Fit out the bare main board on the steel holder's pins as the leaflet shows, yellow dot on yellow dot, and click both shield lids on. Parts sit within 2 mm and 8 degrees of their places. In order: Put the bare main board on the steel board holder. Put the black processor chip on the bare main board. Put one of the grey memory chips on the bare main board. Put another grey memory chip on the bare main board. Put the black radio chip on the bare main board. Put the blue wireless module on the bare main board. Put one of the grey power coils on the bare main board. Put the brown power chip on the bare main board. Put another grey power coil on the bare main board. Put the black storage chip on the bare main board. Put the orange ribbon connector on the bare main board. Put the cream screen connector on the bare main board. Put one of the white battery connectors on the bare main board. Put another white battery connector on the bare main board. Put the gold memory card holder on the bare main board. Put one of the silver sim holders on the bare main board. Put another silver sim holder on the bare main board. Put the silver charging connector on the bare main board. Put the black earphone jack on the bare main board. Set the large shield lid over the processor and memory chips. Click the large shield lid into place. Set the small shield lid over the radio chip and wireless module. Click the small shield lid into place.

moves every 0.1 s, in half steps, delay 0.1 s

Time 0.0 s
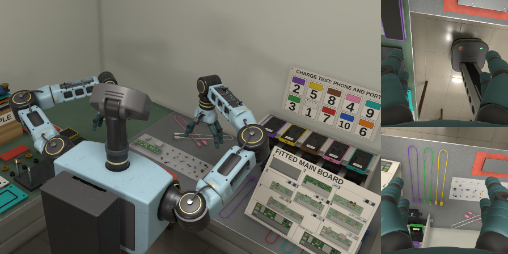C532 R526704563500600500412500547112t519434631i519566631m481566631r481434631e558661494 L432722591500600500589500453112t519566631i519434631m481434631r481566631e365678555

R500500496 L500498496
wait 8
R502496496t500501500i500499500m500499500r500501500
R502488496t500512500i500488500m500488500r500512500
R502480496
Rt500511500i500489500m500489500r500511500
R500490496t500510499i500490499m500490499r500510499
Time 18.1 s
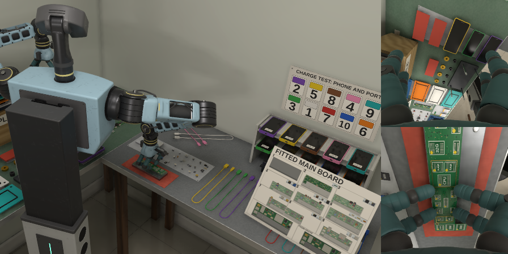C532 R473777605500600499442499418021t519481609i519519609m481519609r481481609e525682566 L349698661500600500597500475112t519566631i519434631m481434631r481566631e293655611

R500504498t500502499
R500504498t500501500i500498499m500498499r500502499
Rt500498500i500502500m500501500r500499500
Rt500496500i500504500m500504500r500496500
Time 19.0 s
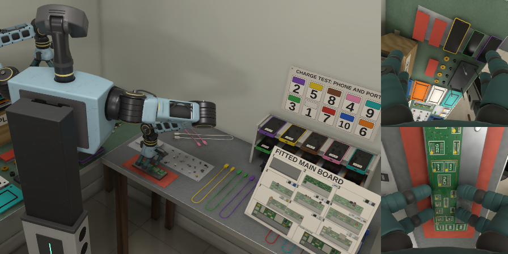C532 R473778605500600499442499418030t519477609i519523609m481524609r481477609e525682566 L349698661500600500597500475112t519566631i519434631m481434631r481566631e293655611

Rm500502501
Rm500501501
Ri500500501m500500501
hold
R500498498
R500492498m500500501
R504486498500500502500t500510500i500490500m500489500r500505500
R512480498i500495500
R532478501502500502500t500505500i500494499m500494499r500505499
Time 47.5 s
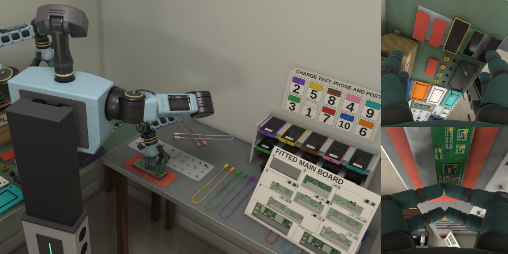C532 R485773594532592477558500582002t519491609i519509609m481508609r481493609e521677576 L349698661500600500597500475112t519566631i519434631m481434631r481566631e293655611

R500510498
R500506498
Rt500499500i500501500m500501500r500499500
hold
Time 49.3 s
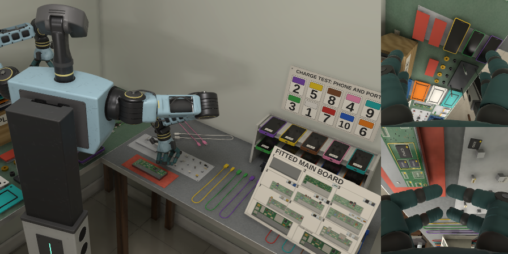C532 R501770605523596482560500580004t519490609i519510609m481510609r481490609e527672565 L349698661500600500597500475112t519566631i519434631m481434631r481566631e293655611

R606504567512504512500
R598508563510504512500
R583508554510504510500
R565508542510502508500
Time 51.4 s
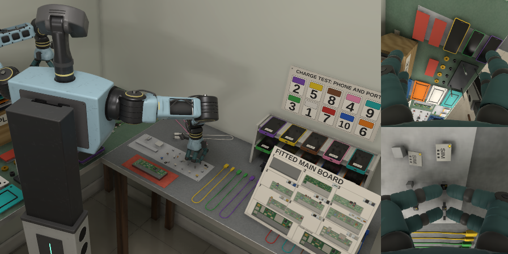C532 R527778622511599492557500582003t519491609i519510609m481510609r481491609e526676567 L349698661500600500597500475112t519566631i519434631m481434631r481566631e293655611

hold
R498500498t500500499i500499499m500500499r500500499
Rm500500499r500500499
hold
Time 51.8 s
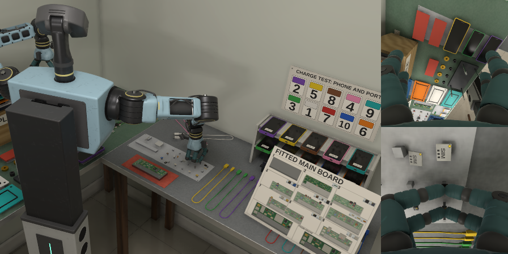C532 R527778622511599492557500582000t519493609i519508609m481507609r481493609e526676567 L349698661500600500597500475112t519566631i519434631m481434631r481566631e293655611

Rt500502499i500498499m500498499r500502499
Rt500502500
hold
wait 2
R500494498
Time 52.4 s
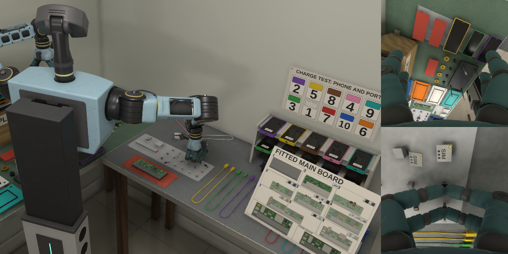C532 R526778622511599492557500582000t519493609i519508609m481507609r481493609e526676567 L349698661500600500597500475112t519566631i519434631m481434631r481566631e293655611

R498488498
R490482496
R478478493
R454476487
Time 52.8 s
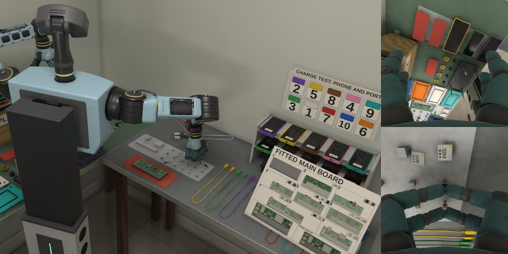C532 R525776622512599492557500582000t519493609i519508609m481507609r481493609e526674565 L349698661500600500597500475112t519566631i519434631m481434631r481566631e293655611

R432476482
R407478477
R391482475e498490510
R381486471
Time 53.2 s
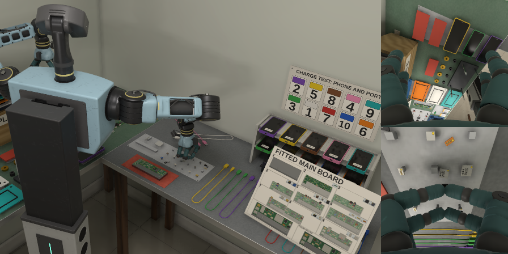C532 R512772619512599492557499582000t519493609i519508609m481507609r481493609e527673564 L349698661500600500597500475112t519566631i519434631m481434631r481566631e293655611

R377488469
R377492469
R377494469
R381498469
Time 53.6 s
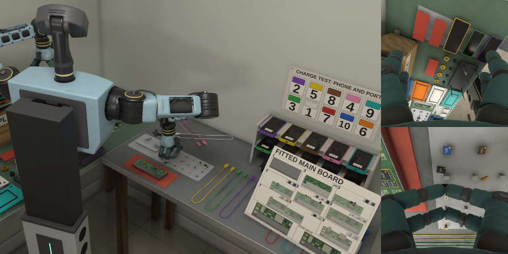C532 R491771614512599492557499582000t519493609i519508609m481507609r481493609e525673569 L349698661500600500597500475112t519566631i519434631m481434631r481566631e293655611

R389500471
R407502475
R426502482
R450502487
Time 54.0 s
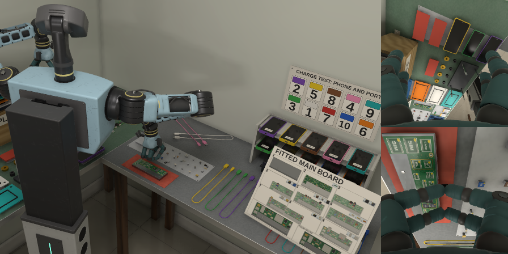C532 R474771610512599492557500582000t519493609i519508609m481507609r481493609e521676577 L349698661500600500597500475112t519566631i519434631m481434631r481566631e293655611

R468502489
R484502494
hold
hold
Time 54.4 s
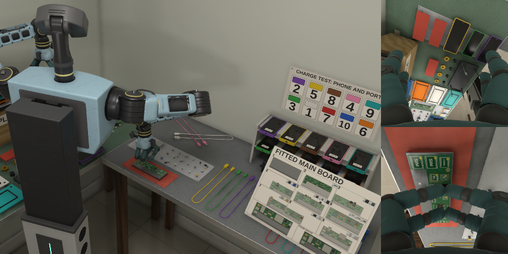C532 R470771609512599492557500582000t519493609i519508609m481507609r481493609e519678579 L349698661500600500597500475112t519566631i519434631m481434631r481566631e293655611

hold
R500508498
R500518496e494504508
R498524496
R500522498
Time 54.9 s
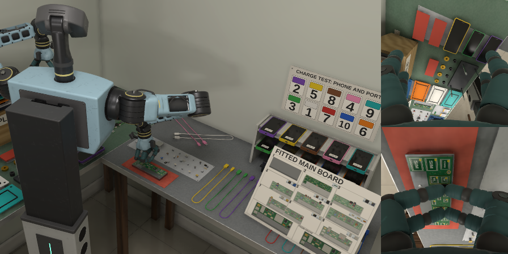C532 R470774609512599492557500582000t519493609i519508609m481507609r481493609e519678580 L349698661500600500597500475112t519566631i519434631m481434631r481566631e293655611

R500518498
Ri500498499
R500506498t500501500i500499500m500499500r500501500
Rt500499500i500501500m500501500r500499500
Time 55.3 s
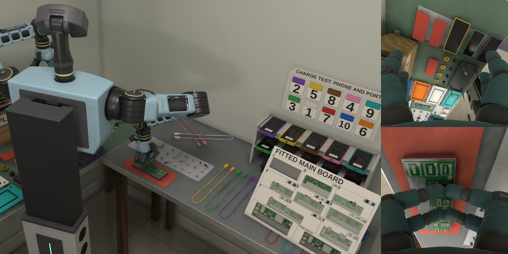C532 R470776609512599492557500582000t519493609i519508609m481507609r481493609e518679580 L349698661500600500597500475112t519566631i519434631m481434631r481566631e293655611

Rt500497500i500503500m500502500r500497500
Ri500502500m500502500
Rm500502500
hold
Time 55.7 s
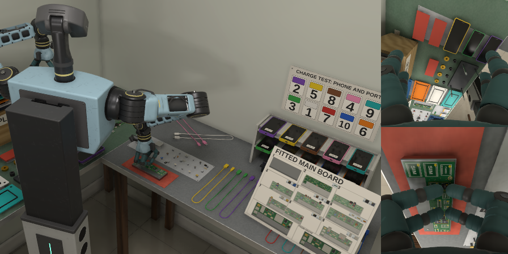C532 R470776609512599492557500582003t519490609i519510609m481509609r481491609e518679580 L349698661500600500597500475112t519566631i519434631m481434631r481566631e293655611

hold
R502494498
R502488498t500498500i500502500m500502500r500498500
R506480502502502500500
R514476506502502502500t500499500
R532476517502504502500
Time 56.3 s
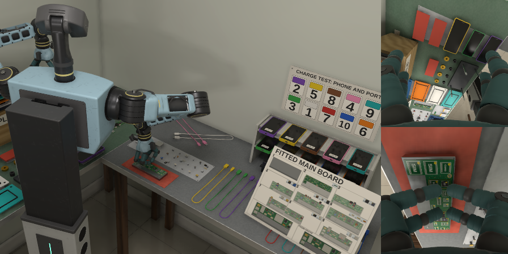C532 R470774609512599492558500582006t519489609i519511609m481511609r481489609e519678579 L349698661500600500597500475112t519566631i519434631m481434631r481566631e293655611

R549480527502506504500
R569488540502506504500
R577496544504506504500
R571504542504506504500
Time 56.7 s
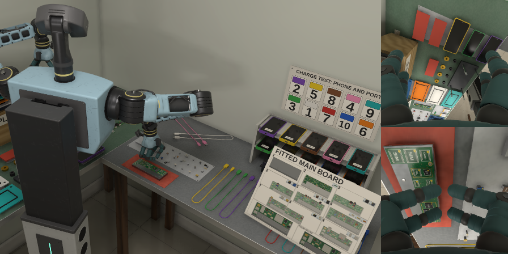C532 R479771614509599493560500580007t519489609i519512609m481511609r481489609e522675574 L349698661500600500597500475112t519566631i519434631m481434631r481566631e293655611

R557506534
R539508521502504502500
R526506513
R512504504502502500500
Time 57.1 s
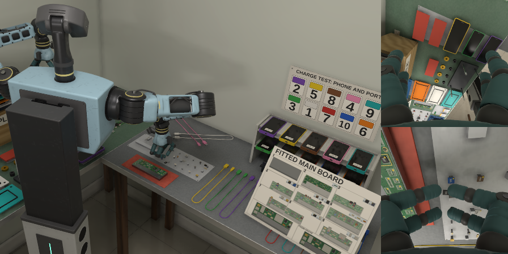C532 R488772620507600494562500578007t519489609i519512609m481511609r481489609e523675573 L349698661500600500597500475112t519566631i519434631m481434631r481566631e293655611

hold
hold
hold
R500494498t500505500i500495500m500495500r500505500
R498490496
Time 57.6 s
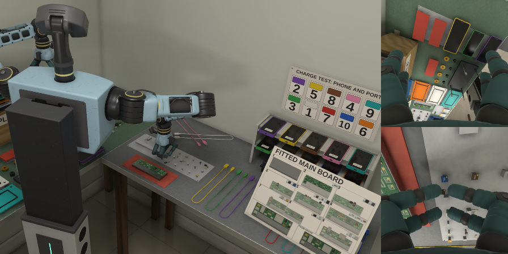C532 R489773621507600495563500578007t519489609i519512609m481511609r481489609e523675572 L349698661500600500597500475112t519566631i519434631m481434631r481566631e293655611

R492486494500496500500t500505500i500495500m500495500
R484484488500492500500
R469484479500488500500t500501499i500498498m500498499r500502499
R453486469500484500500t500502499i500497498
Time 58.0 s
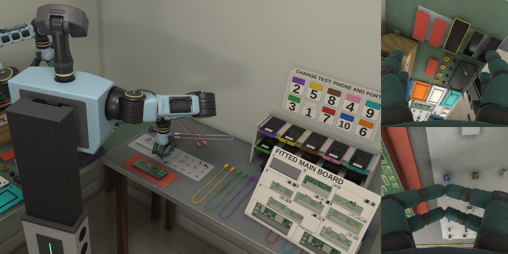C532 R487771620507600495560500580000t519494610i519507610m481507609r481493609e524674572 L349698661500600500597500475112t519566631i519434631m481434631r481566631e293655611

R437494458500480500500
R429502452500480500500e489504520
R435508456500482500500
R447508467500484500500m500498499
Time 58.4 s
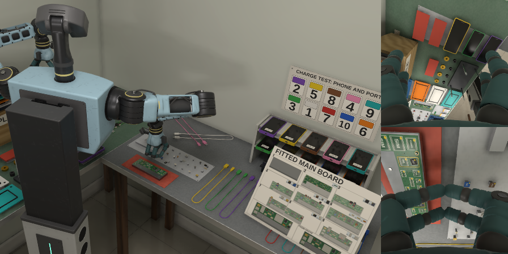C532 R477770613508600496551499586000t519494609i519507609m481507609r481493609e523675574 L349698661500600500597500475112t519566631i519434631m481434631r481566631e293655611

R467508477500488500500
R478506485500492502500r500502499
hold
R494502494
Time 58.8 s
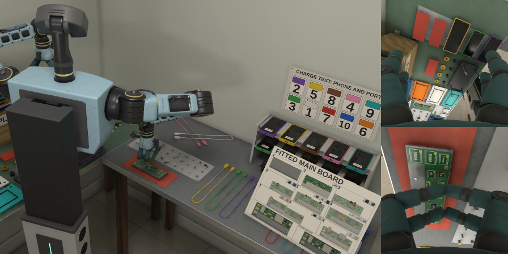C532 R471771610508600497546499589000t519494609i519507609m481506609r481493609e521676576 L349698661500600500597500475112t519566631i519434631m481434631r481566631e293655611

Rt500501499i500498499
hold
hold
R502494498
R504490500t500499499i500500499m500500499r500500499
